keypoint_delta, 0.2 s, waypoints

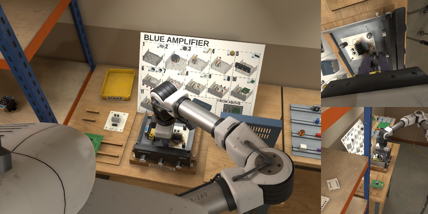R -18 891 589, 0 100 0, -21 0 -98, 24. Base. Camera 961, -3 77 63, 100 4 0

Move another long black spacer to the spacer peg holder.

R500500500497500485503500514
